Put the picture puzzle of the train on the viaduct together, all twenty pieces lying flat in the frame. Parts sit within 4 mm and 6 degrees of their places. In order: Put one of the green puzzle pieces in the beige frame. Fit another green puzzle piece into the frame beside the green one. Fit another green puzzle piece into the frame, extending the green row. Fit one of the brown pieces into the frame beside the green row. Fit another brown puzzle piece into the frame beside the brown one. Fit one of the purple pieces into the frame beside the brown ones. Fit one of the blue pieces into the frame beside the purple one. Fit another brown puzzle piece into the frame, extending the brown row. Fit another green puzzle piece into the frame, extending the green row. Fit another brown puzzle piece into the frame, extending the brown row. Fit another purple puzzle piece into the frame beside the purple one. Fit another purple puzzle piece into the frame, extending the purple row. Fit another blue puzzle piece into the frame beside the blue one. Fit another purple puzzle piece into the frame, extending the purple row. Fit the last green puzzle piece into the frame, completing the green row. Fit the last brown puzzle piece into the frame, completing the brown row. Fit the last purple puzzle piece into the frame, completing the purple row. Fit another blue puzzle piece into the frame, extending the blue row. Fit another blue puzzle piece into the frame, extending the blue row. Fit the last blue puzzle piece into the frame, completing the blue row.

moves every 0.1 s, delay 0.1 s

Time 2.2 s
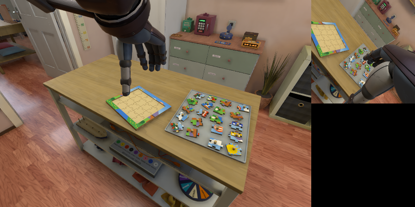C539 R492536314500600500534500594081t513490603i518589604m503590605r489590602l476588586e540486252 E519539

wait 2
Ri501500500r500491501l500498501
Rm501500500r500464495l502480506
Ri502500500m502500500r502446473l505455497
Rr502456456l506448473
Rr502478462l504466460
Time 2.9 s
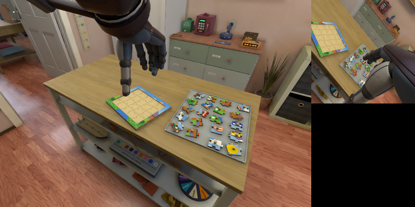C539 R492536313500600500534500594081t513490603i519589604m504590605r489555597l478567591e540486252 E519539

hold
Rr500500495l500500487
Rr500501496l500500496
Rl500500498 B503501503
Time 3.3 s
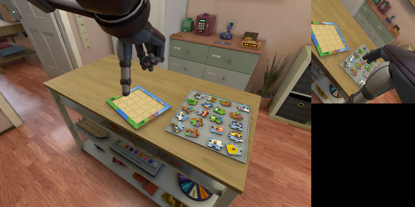C539 R492536313500600500534500594081t513489603i520589604m505590605r491533559l482533552e540486252 E519539

Rr500500498 B511504511
Rr500500499 B522509522
B533514532
B542519542
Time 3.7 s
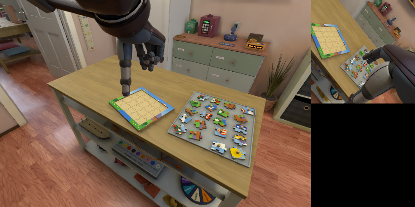C539 R492535314500600501534500594081t513489603i520589604m505590605r491534556l482533550e539487256 E519539

B549522549
B555525555
B558526558
B559527559
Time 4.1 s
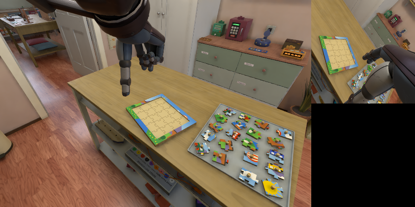C539 R492536314500600500534500594081t513489603i520589604m505590605r491534556l482533550e540486252 E519539

R499500500 B559527560
B557526557
B552524553
B545520545
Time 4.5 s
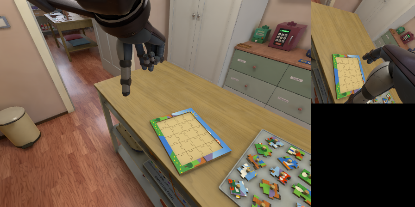C539 R492536313500600500534500594081t513489603i520589604m505590605r491534556l482533550e539486255 E519539

B537516537
B528512528
B517507517
hold
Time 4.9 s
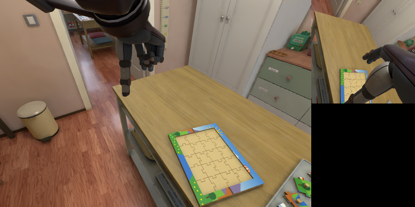C539 R492536313500600500534500594081t513489603i520589604m505590605r491534556l482533550e540486251 E519539

hold
B500500500
hold
R501501504499500501500
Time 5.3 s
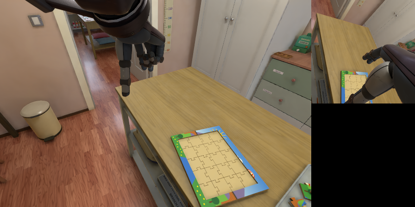C539 R492535313500600500534500594081t513489603i520589604m505590605r491534556l482533550e540486252 E519539

R503500503498500503500
R507498500497499506500
R510497500497499508500e525506508
R514496501496499510500e532509510
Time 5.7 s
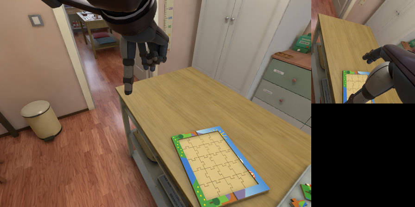C539 R493535314495600498533504594081t513489603i520589604m505590605r491534556l482533550e543487252 E519539

R518496503495499513500e537512510
R523496504494499515500e543516510
R528497505494500517500e548521510
R534499505494500518500e552527508
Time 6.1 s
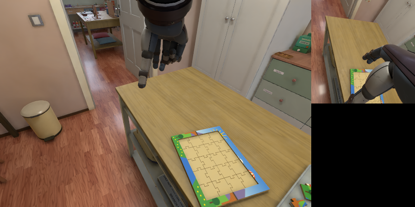C539 R500534314478597491530515594081t513489603i520589604m505590605r491534556l482533550e558491256 E519539

R540501506494501519500e556533505
R546504506494503520500e557539501
R553508506494505521500e558545496
R559513504494507521500e557550489
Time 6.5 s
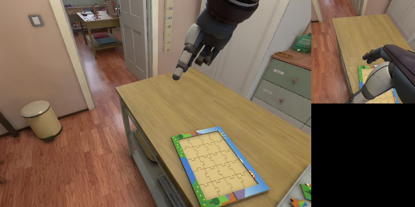C539 R515534316453587485526530592081t513489603i520589604m505590605r491534556l482533550e580504258 E519539

R565519501495509521500e555555480
R569525497495511520500e551557471
R573530492496513519500e545558462
R575535486496515517500e538555453
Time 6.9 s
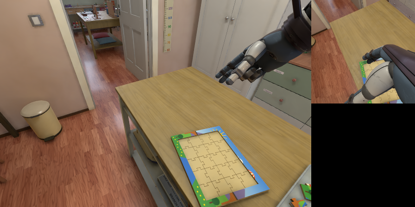C539 R540540317428568487526544586081t513489603i520589604m505590605r491534556l482533550e602526250 E519539

R576540477495517514500e531553443
R574541469495519511500e522545436
R573543460494520508500e514538431
R568541453494520505500e504525428
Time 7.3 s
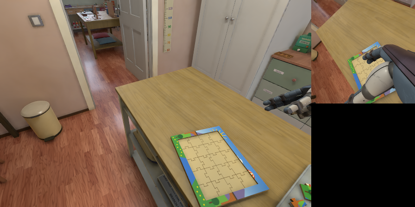C539 R574558307413549505536556575081t513489603i520589604m505590605r491534556l482533550e615551221 E519539

R562538446493520502500e496513426
R557533440491521499500e489506429
R550527436490519496500
R543520434489518494500
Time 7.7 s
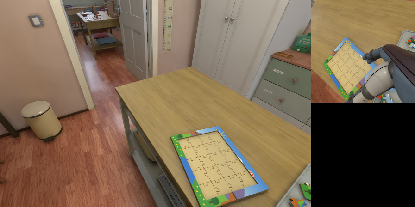C539 R596571288415548523551563559081t513489603i520589604m505590605r491534556l482533550e613554199 E519539

R536513435488517492500
R529506438488515490500e469459451
R523499442487513489500e466445458
R519493444486512488500e464441466
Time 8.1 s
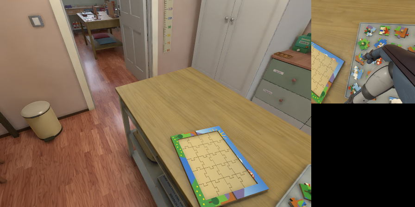C539 R612578263426558534568565535081t513489603i520589604m505590605r491534556l482533550e604551177 E519539

R514488448486510488500e466451476
R510488459487508490500e471462485
R508486466488506491500e474465491
R504486472489504491500e476469495
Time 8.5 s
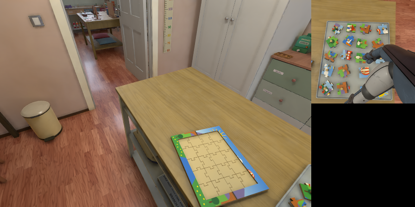C539 R619575242442575531581557513081t513489603i520589604m505590605r491534556l482533550e590530166 E519539

R502486477490504492500e479474497
R501488483492503494500e483478500
R500490488494502496500e487483501
R500493493496501497500
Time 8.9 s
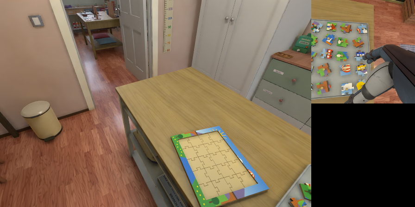C539 R620569231452585524587549500081t513489603i520589604m505590605r491534556l482533550e581519165 E519539

R499496497497500498500
hold
R499500501
hold
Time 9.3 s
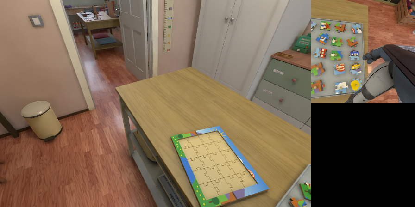C539 R620567229455587520588547498081t513489603i520589604m505590605r491534556l482533550e579516165 E519539

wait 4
R499500502
hold
R499499502
hold
hold
R499500501
E489503
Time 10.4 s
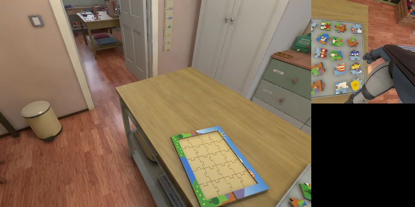C539 R620567229455587520588547498081t513489603i520589604m505590605r491534556l482533550e579516166 E519539

E464511
E430521
E397531
E374538
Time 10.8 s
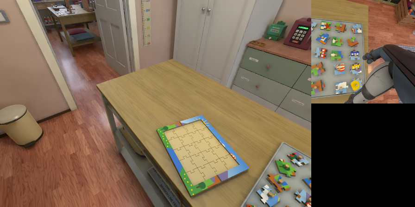C542 R618566251452587512587547513081t513489603i520589604m505590605r491534556l482533550e588515181 E509542

E365541
E371539
E392533
E425523
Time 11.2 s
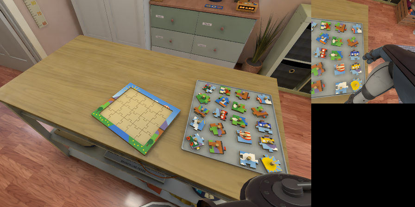C552 R587563312453587485567547558081t513489603i520589604m505590605r491534556l482533550e599511237 E477551

hold
hold
hold
hold
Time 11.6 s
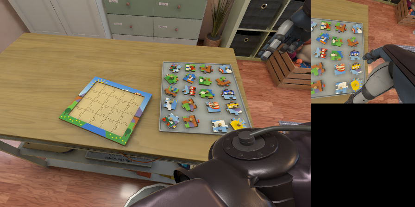C555 R570561329457587476555547570081t513489603i520589604m505590605r491534556l482533550e596510257 E466555

hold
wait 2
R499502503501500499500t500511501i500486501m500488500
R499504507501499498500t500512501i500485501
R500509515502496496500t500513501i500487500m500488500
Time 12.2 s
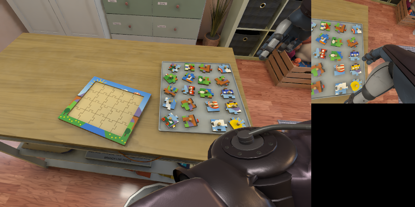C555 R569562330458587476555546570069t513498605i520578606m505581605r491534556l482533550e596510259 E466555

R501513522504494494500t500512500i500490500m500488500
R501519531506493492500t500512500i500488500m500488500
R501523538507492490500t500512500i500488500m500488500
R498528544508491489500t500503500i500499500m500499500
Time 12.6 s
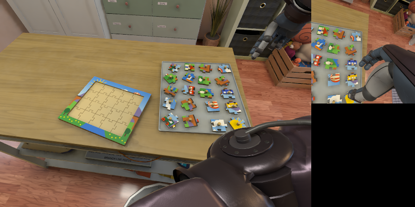C555 R571568340467592478552537577045t513510605i520566606m505569605r491534556l482533550e596511265 E466555

R495532547509490490500t501512498i500495499m500494498r500500498l501500498
R491535549509491490500t500503500i500498500m500495500r500500499l501500500
R488535548509491491500t500503500m500495500
R483536547509492492500t500503500i500498500m500499500
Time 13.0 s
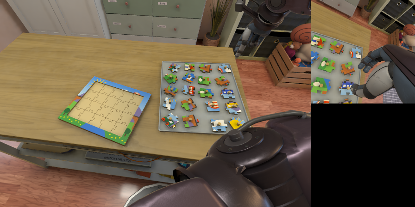C555 R570581359483597485545521587031t513518604i520561605m505562605r491534555l482533550e595518282 E466555

R479535545508493493500t501516496i499492498m500494498r500500498l500500498
R474536543507494494500t500504499i500497499m500497499r500501500l500500499
R470535541507494495500t499496501i500502501m500500501r500500501l500500501
R468536538506496495500t499491502i501505501l500500501
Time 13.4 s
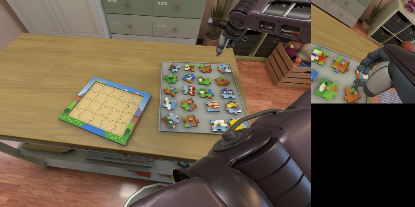C555 R560597379494600494536508593022t513524603i520557605m505558604r492534555l482533549e591543303 E466555

R467536535505497496500e469586528
R466535530504498497500e464560524
R467531525504497498500e466538520
R472527518503498498500e471527515
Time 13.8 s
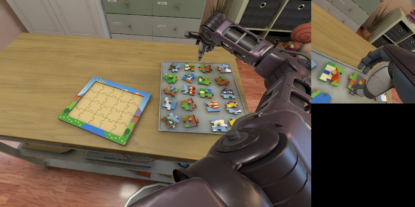C555 R550610391498600498534502594030t512518604i520561605m505560605r492534556l482533550e581567311 E466555

R480523512
R489517507
R494511503
R498505500
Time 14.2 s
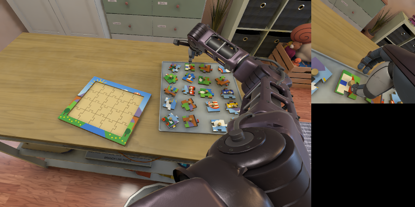C555 R543619396500600500532500595030t512518604i520561605m505560605r492534556l482533550e572575315 E466555

R499501499
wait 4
R500499499
hold
R500499498
hold
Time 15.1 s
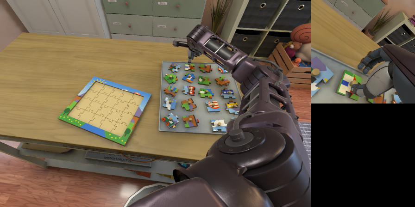C555 R543620396500600500532500595030t512518604i520561605m505560605r492534556l482533550e572576315 E466555

R500499499
hold
R500502498t500505500i500496500m500495500
R501506496
R502511495t500505500i500496500m500495500
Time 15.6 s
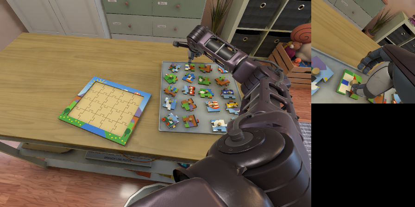C555 R543620395500600500532500595026t512520604i520559605m505558605r492534556l482533550e572576315 E466555

R502513496t500504500i500496500m500495500
R501513498t500504500i500496500m500495500
R500510499i500496500m500495500
R499506499t500504500i500496500m500495500
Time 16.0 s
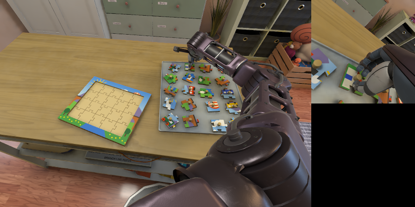C555 R544626395500600500532500595014t513526604i520553605m505551605r492534556l482533550e573578314 E466555

Rt500504500i500496500m500496500
Rt500504500i500495500
Rt500501500i500499500
Rt500505498i499498499m500497498r500500498l500500499
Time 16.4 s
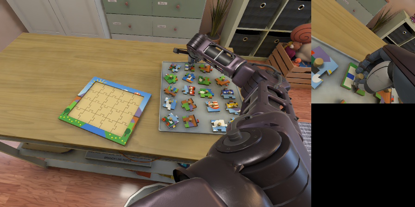C555 R544626394500600500532500595007t513529605i520549605m505548606r492534556l482533550e572578314 E466555

Rt500504499i499500500m500497499l500500498
R499497499t500504499i499499500m500497499r500500497
R499494499l501500498
R500488499i500498499m500497499r500500498l501501498
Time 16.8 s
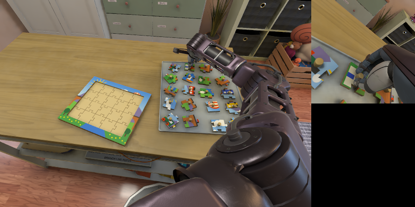C555 R544626394500600500532500595006t513530604i519549605m505547605r492534553l482533548e573578314 E466555

R500482499r500501498
R500480500l500501499
R500481500
R500487499
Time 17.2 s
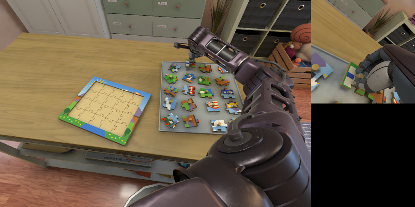C555 R544619395500600500532500595005t513530604i520549605m505547605r492534551l482534546e573575315 E466555

R499493499
hold
R499499499t500504499
hold
Rr500500499
R498496498500499500500l500500499
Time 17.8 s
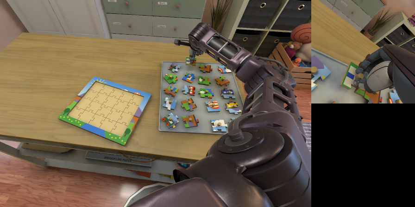C555 R544617394500600500532500595005t513530604i520549605m505547605r492534551l482534546e574575315 E466555

R495493497500498500500t500505499m500497499
R487490493500496500500
R479490489500493500500i500498500r500501499e502493501
R469492483500490500500m499496498e502491502
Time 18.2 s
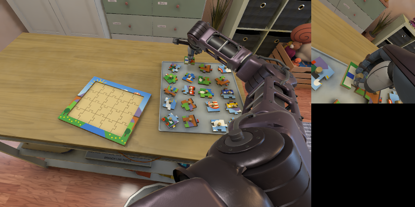C555 R539614392500600500527500596005t513530604i520549605m506547606r492535550l482534545e574573315 E466555

R462494478500488500500e501490503
R455497474500486500500e497496504
R450498472500484500500e494496506
R447499471500483500500e490497508
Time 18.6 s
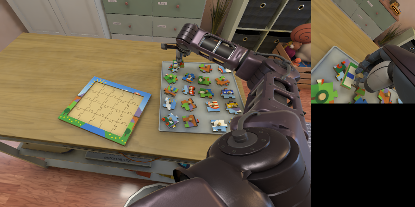C555 R525613384500600500511500599005t513530605i520549605m505546605r492535550l482534545e574571316 E466555

R448499471500484500500e486497510
R448500471500484500500e484496511
R448500471500484500500e481494513
R448499471499484500500e478493514
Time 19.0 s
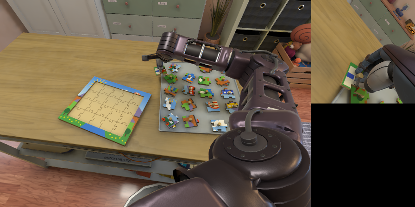C555 R501613372501600501485499599005t513530604i520549605m505546605r492535550l482534545e567569321 E466555

R448499471499484500500t500505498m500498499e475494514
R448499471500484500500e473493514
R448500471500483500500e470492514
R448499471500483500500e468496512
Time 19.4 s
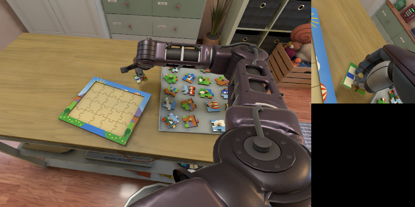C555 R482613362501600501466500594004t513531604i520549605m505546605r492535550l482534545e559567326 E466555

R448499470500484500500t499503499e465495511
R448499470500484500500r500500501e462497509
R448499471500484500500e461499507
R448500471500484501500l500500501e460503504
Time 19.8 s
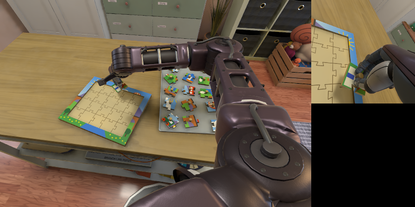C555 R461613351501600501446500584005t512530604i520548605m505546605r492535550l482534545e544566331 E466555

R448500471500484501500e459502502
R449499471500484500500
R449499471500484500500
R452501472500485500500
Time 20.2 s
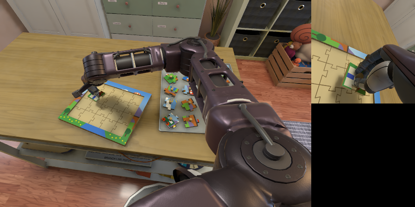C555 R440613340501600501428500570005t512530604i520548605m505546605r492535551l482534546e527566332 E466555

R457504475500486501500t500504499i499498499
R466507480500488501500t500505499i499497499l501500499
R474509485500491500500r500500499
R484509490501494500500
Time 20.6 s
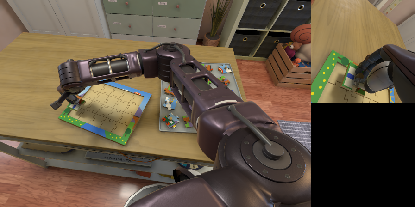C555 R424615331501600501417500555005t512530604i520548605m505546605r492535551l482534546e512568329 E466555

R492507494
R498504497500499501500t500503499i500498499m501498500
hold
Rr500500501l500500501
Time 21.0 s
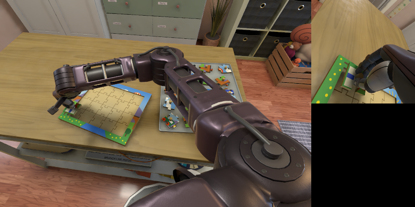C555 R421618329500600501415500552005t512530604i520548605m505547606r492535550l482534545e508570328 E466555

hold
hold
R500499500502504500500
R501500500503508500500
